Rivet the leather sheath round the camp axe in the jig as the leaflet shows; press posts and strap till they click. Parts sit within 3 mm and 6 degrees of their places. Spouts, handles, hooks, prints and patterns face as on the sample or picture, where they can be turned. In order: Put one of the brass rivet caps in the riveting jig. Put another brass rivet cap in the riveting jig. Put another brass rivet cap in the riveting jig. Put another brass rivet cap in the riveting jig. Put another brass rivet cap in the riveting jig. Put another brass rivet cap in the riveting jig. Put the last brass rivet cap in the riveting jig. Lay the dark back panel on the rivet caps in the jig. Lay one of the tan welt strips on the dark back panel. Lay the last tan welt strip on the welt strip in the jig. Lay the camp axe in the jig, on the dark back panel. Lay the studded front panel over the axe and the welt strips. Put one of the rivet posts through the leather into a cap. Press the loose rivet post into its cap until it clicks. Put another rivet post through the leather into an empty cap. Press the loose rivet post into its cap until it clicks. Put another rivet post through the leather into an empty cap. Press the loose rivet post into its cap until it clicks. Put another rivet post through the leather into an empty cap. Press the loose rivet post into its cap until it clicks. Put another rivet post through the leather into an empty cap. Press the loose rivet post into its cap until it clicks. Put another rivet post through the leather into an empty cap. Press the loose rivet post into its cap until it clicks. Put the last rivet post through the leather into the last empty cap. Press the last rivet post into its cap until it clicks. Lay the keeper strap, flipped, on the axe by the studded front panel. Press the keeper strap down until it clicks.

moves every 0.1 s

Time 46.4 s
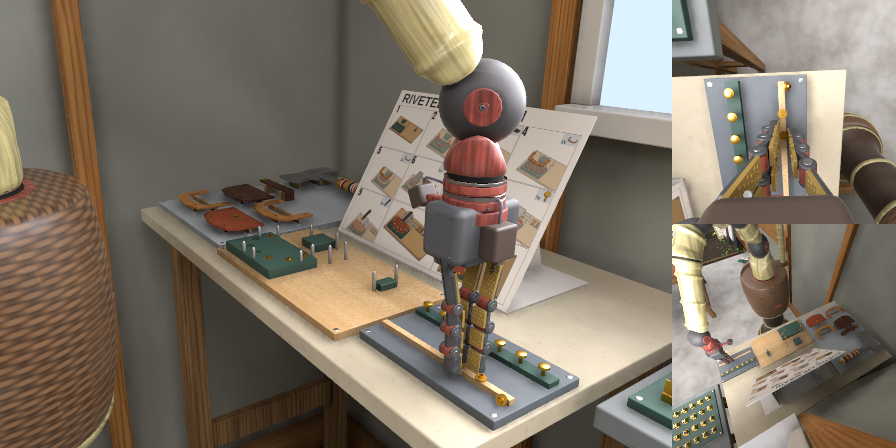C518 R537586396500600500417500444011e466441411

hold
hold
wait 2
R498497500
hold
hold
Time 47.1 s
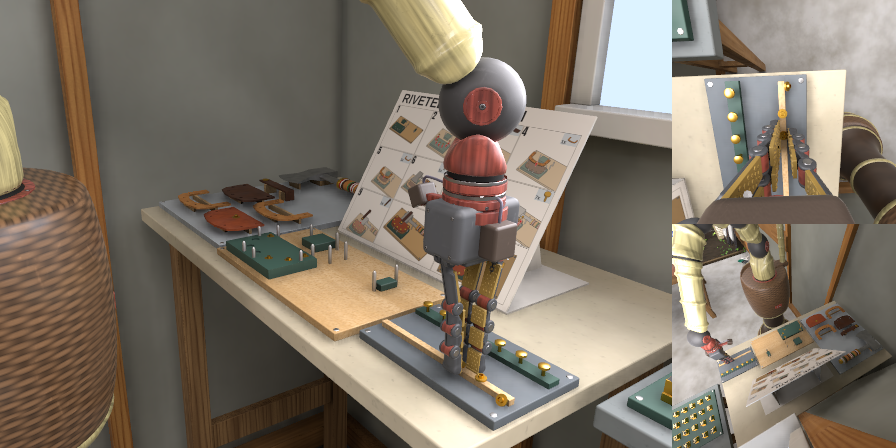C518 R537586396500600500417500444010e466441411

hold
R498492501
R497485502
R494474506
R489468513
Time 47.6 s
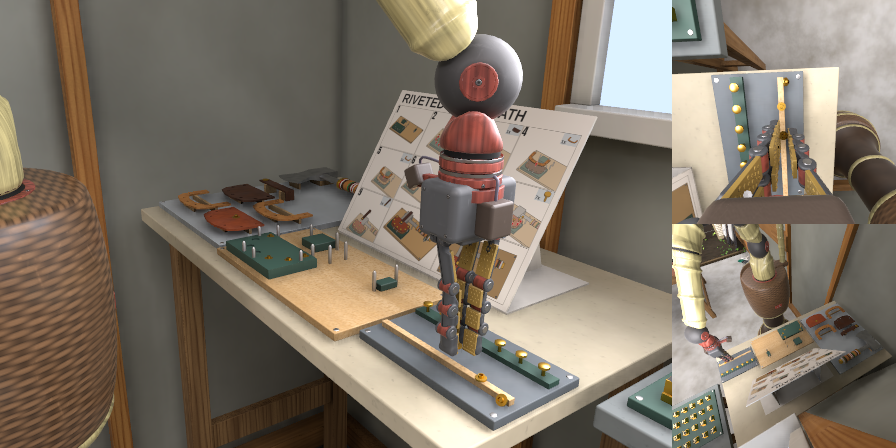C518 R536581397500600500417500444010e463437412

R480471525
R470479535
R465488540
R464494542
R464499543
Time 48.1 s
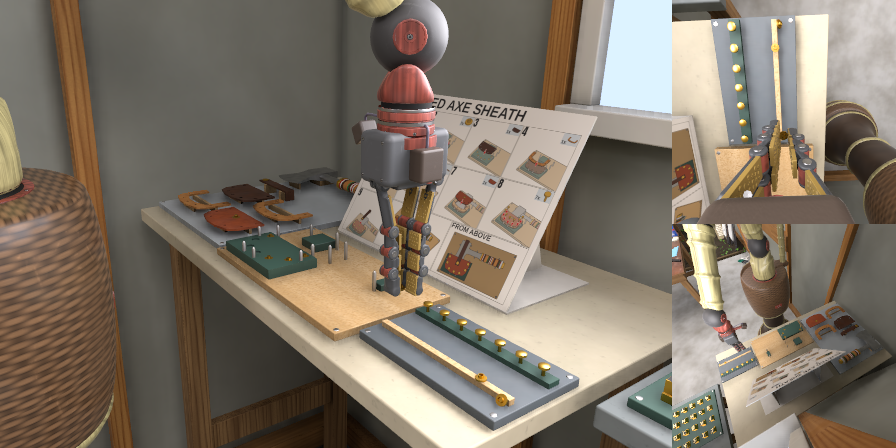C518 R520572418501600499417500444010e451425422

R463499543
R464498542
R463498542
R463498543
R463499543
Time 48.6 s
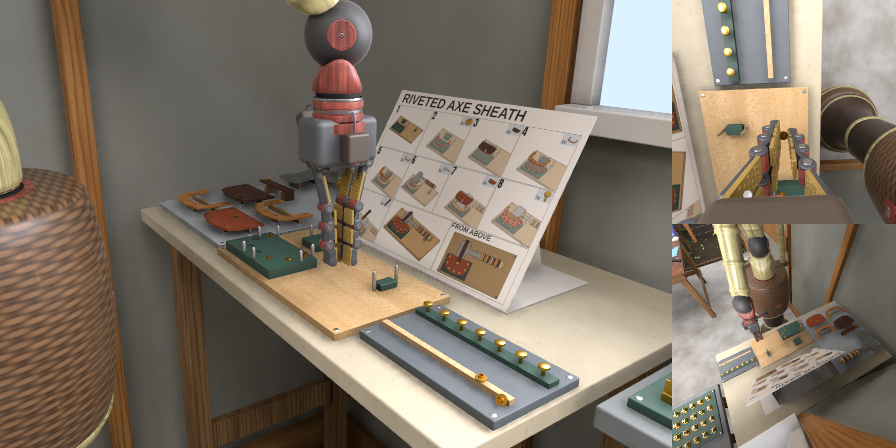C518 R501572441500600499417500444010e441418434

R464499543
R464498542
R464498542
R463499543
R464500543
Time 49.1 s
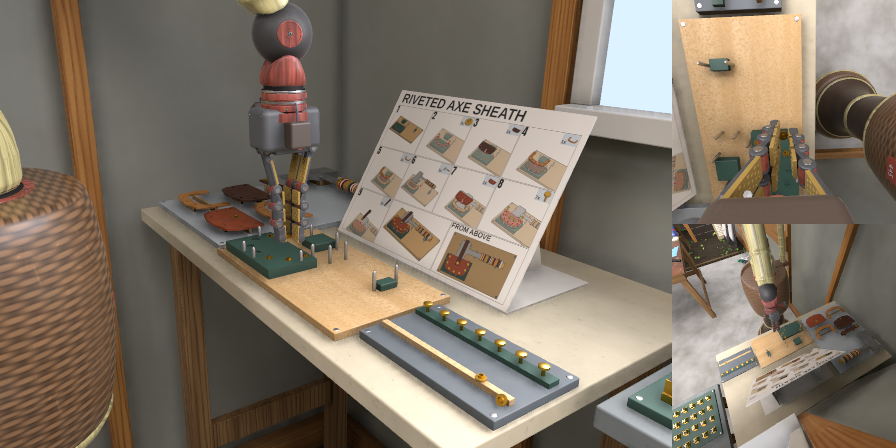C518 R482572464501600499417500444010e430414444

R465500542
R469504536
R475508529
R484511519
R492511510
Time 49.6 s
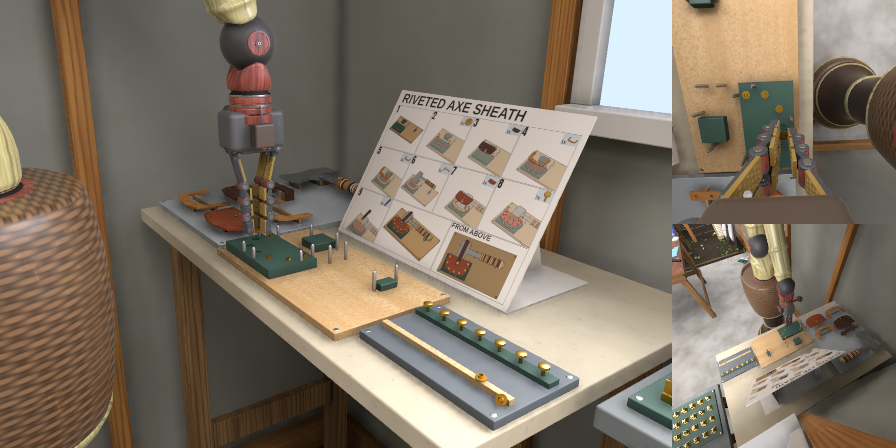C518 R469576480500600499417500444010e425415454

R498507503
hold
hold
hold
hold
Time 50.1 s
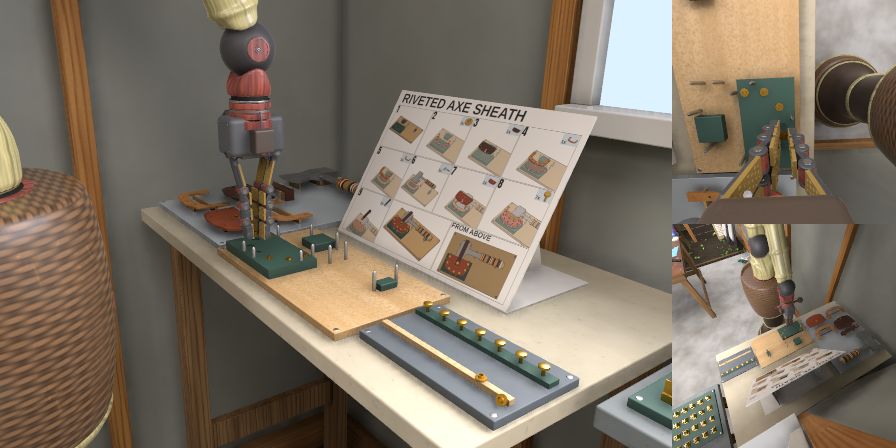C518 R469577480500600500417500444010e427416455

R499499499
R500499498
R500499498
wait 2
R500503499
R500508499
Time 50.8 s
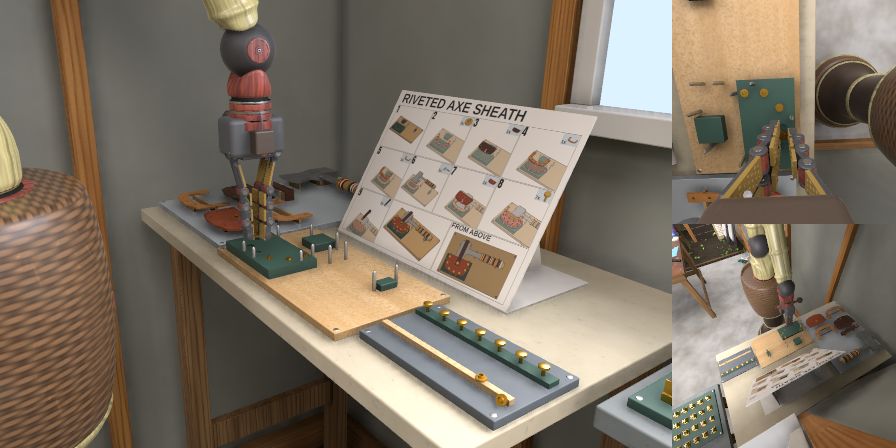C518 R469578480500600500417500444010e427417455

R500512499
R500512500
R500510500
R499506499500500500510
hold
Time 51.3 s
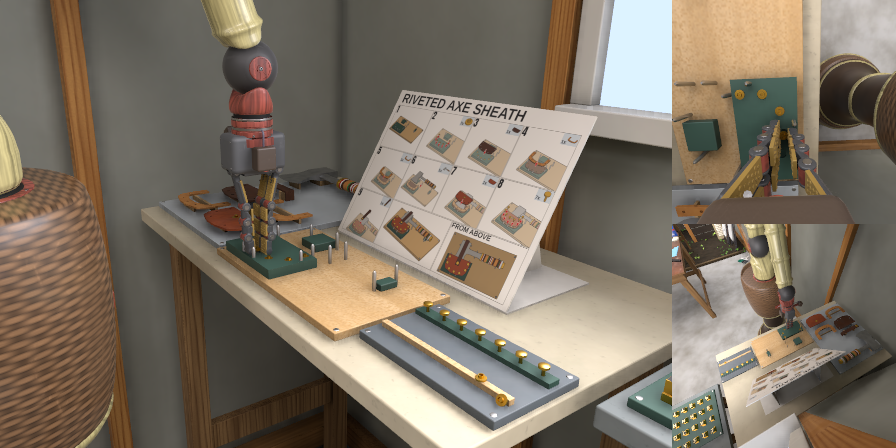C518 R469584480500600500417500444010e431420458

hold
hold
hold
hold
hold
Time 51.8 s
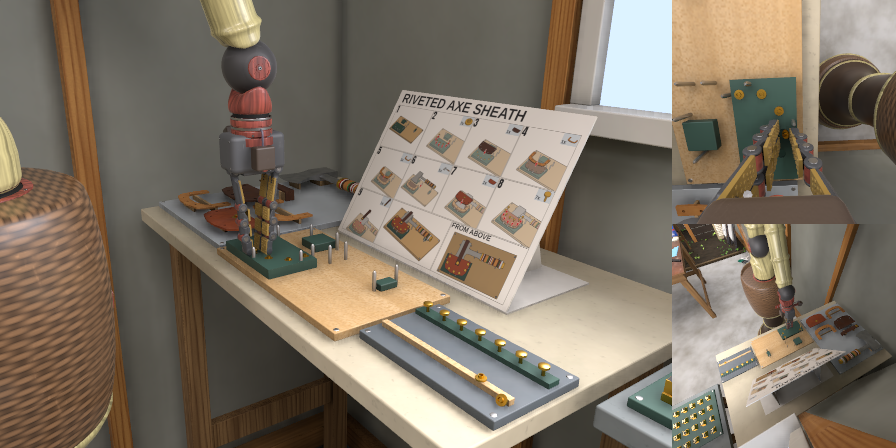C518 R469584480500600500417500444019e431420458

hold
hold
R499495499
R500487498
R503478495
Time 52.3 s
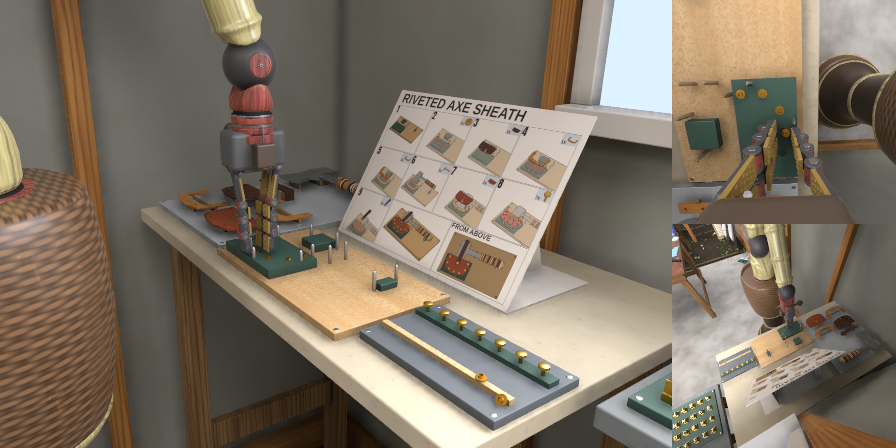C518 R469583480500600500417500444020e430419457

R507473489
R516476478
R526484467
R533492460
R535496457500500500500
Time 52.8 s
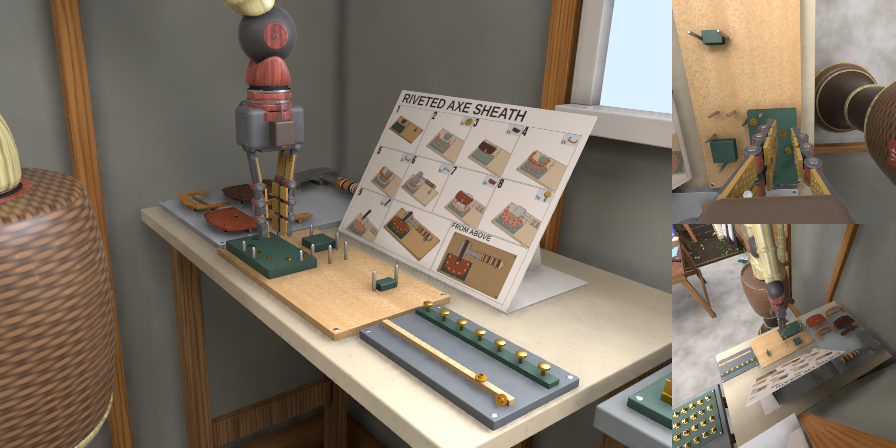C518 R478572470500600500417500444020e429414447

R535499455
R535499455
R535499456
R535499456
R534499456
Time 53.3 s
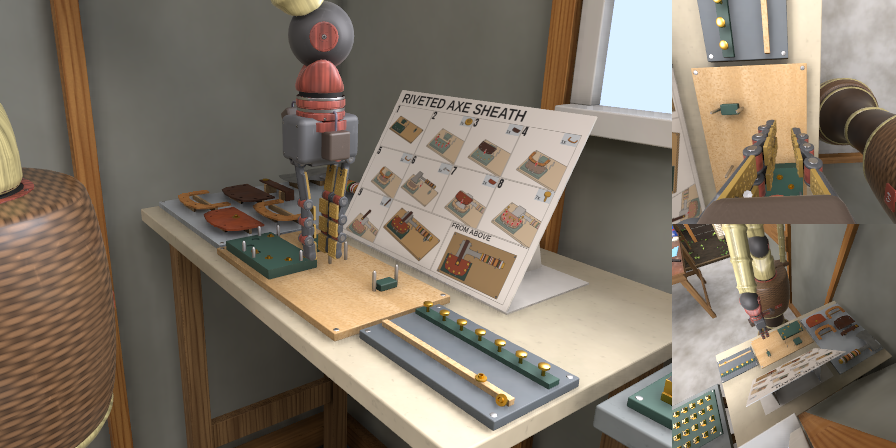C518 R498572444499600501417500444020e439418435

R535499456
R535499456
R535499456
R534499457
R535499457
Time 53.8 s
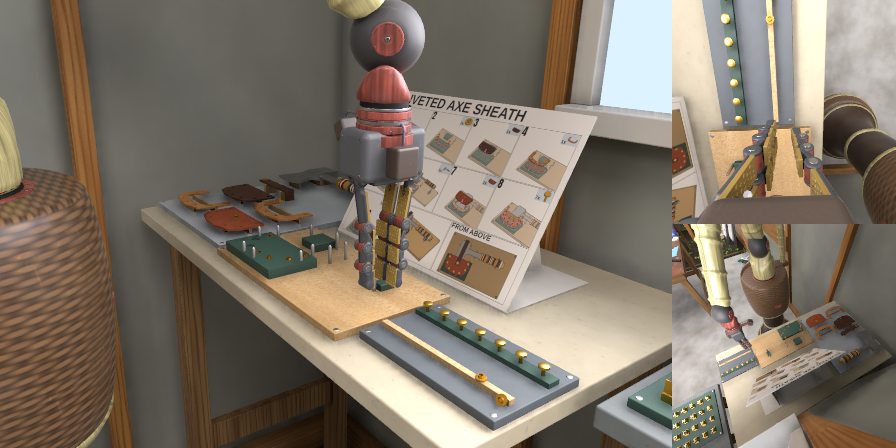C518 R517572420499600501417500444020e449424424

R534499457
R534500457
R534502457
R533505458
R527512465
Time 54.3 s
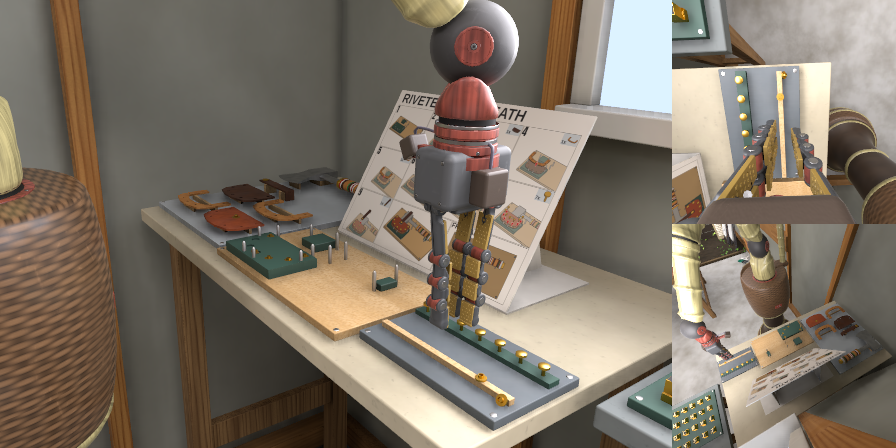C518 R536573397499600501417500444020e460434412

R519518475
R509519487
R503514495
R500507500
Re507500500
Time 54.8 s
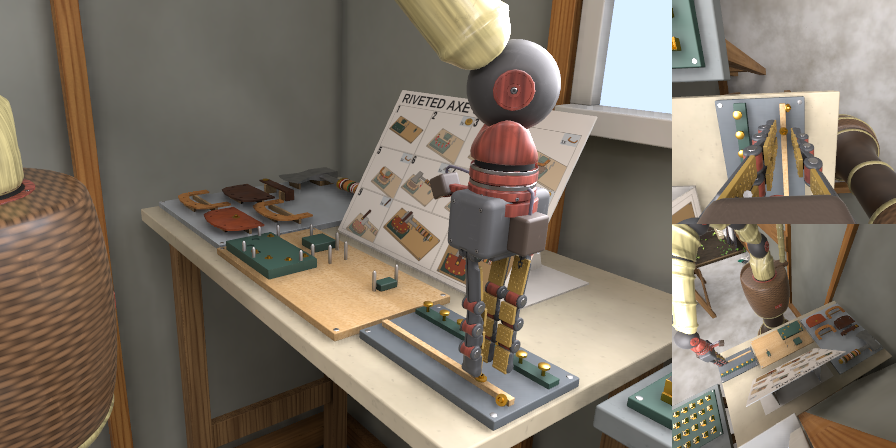C518 R542582390499600500417500444020e466442408

hold
hold
R498503500
R498507500
R498508500
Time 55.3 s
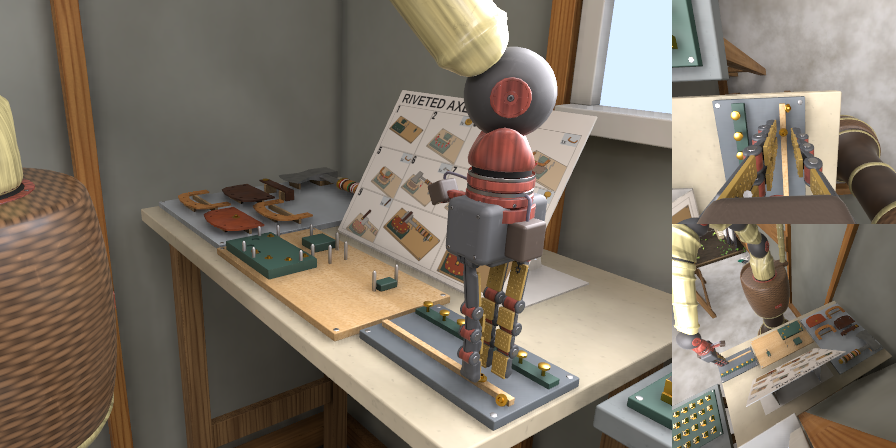C518 R542584390500600500417500444020e468443408

R499506500500500499487
R499503500
R498501500
hold
hold
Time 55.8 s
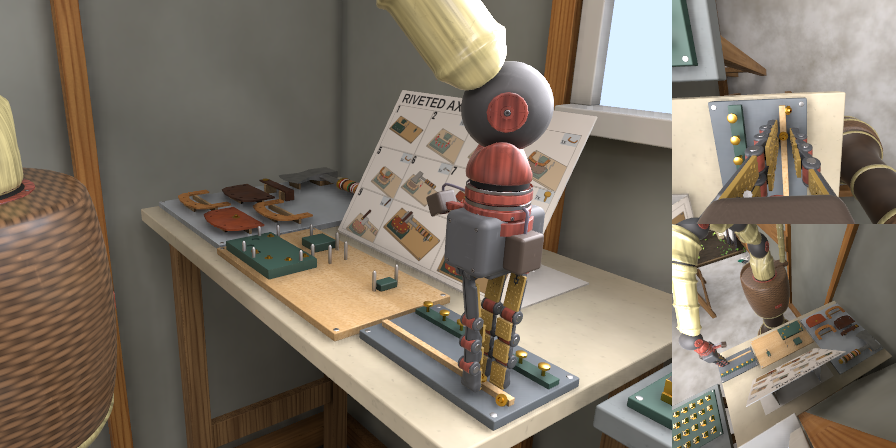C518 R542586390500600500417500444014e468444407

hold
hold
hold
hold
hold
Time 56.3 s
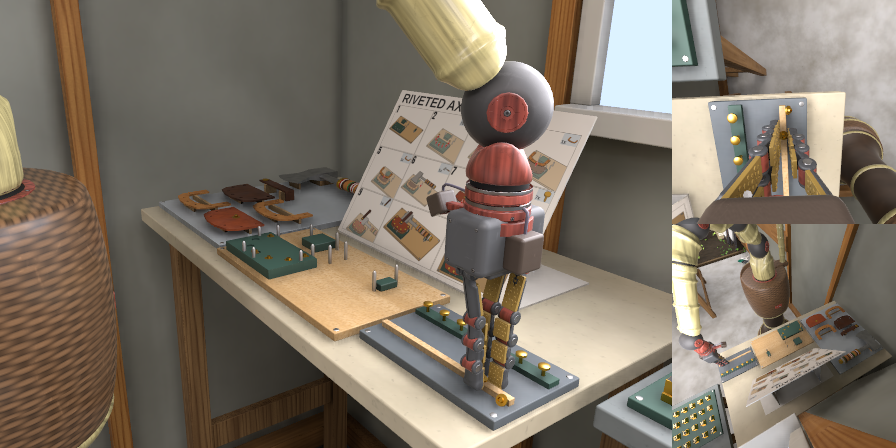C518 R542586390500600500417500444010e468444407

hold
R498497501
hold
R498497501
hold
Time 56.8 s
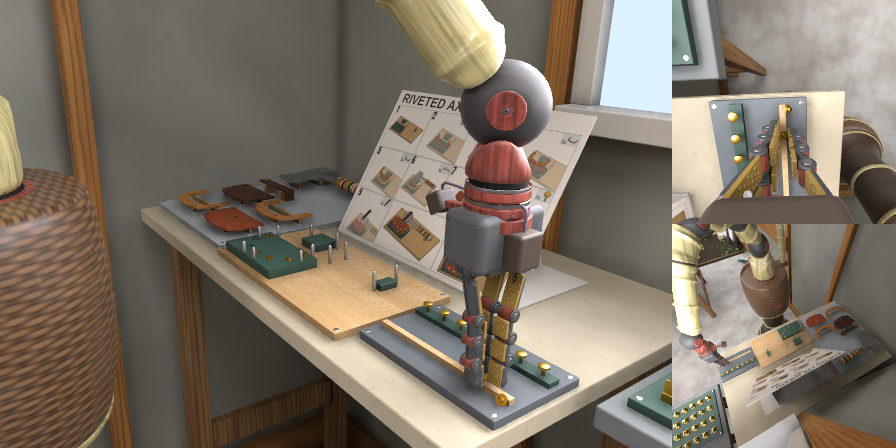C518 R542586390500600500417500444010e468444408

hold
R498491500
R497483502
R494473507500501500500
R488468515500503500500
R478471527500504500500
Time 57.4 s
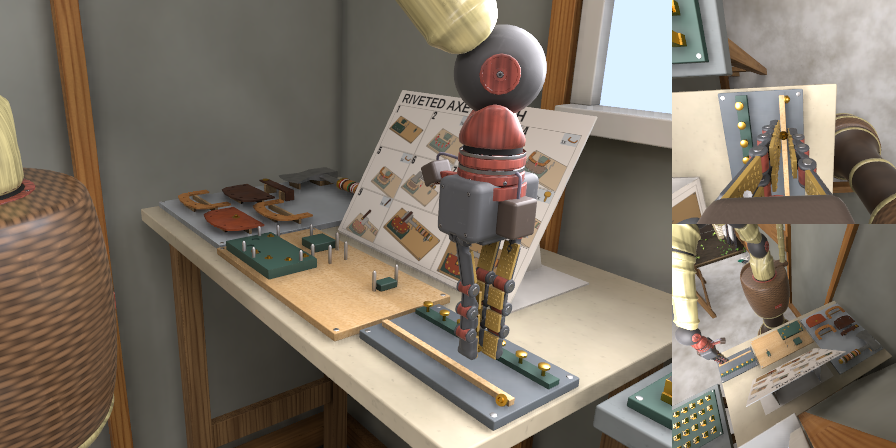C518 R539577393501600500416501445010e463436410

R469480537500505501500
R465490543500506501500
R465495544500506501500
R464499544500506501500
R464498544501506500500
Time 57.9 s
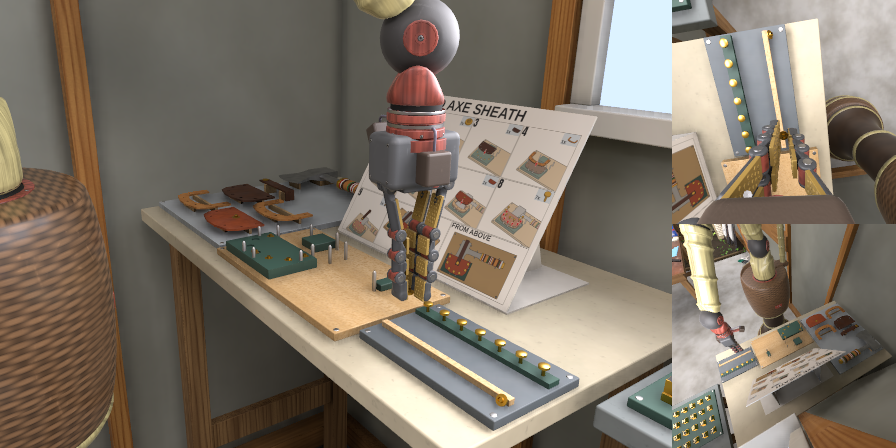C518 R522572415500600499411500454010e452425422

R463498545501506500500
R463497545501506500500
R463498545501506501500
R464499544501506501500
R464499544501506500500
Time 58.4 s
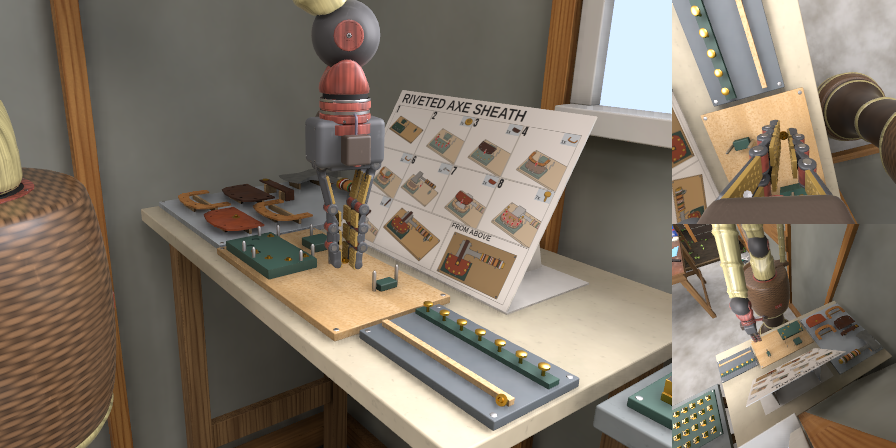C518 R503572439500600499407500465010e442418434

R464498545501506500500
R463498545501507501500
R464498545501507501500
R465498545501506500500
R464498545501506500500
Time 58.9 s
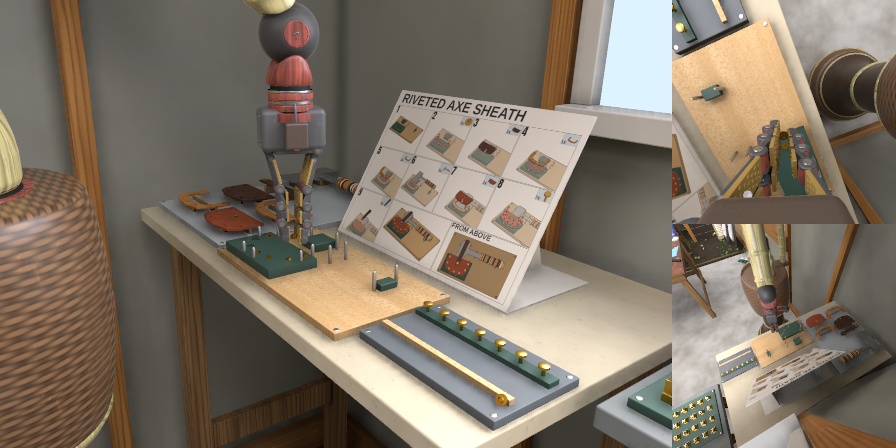C518 R484572463501600499403500476010e431414446

R464499544501506500500
R465501543501506501500
R469505539501505501500
R475508532501503501500
R484511520
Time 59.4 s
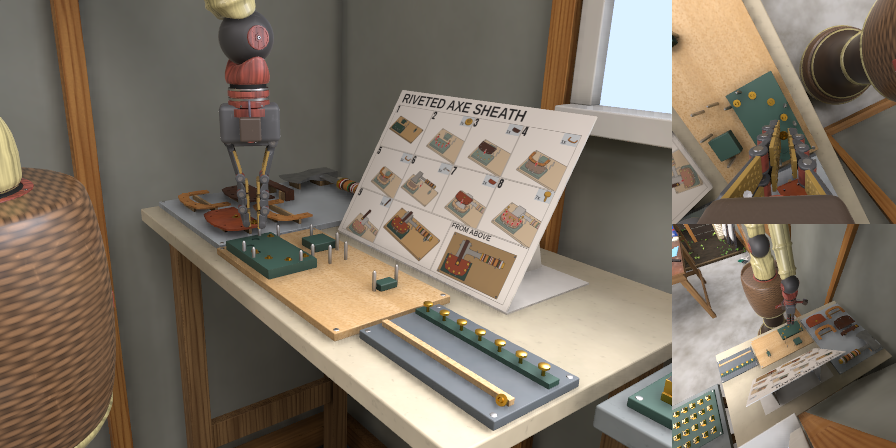C518 R467574485501600498401500485010e424414457

R492511510
R497507502501501500500
hold
R500498499
hold
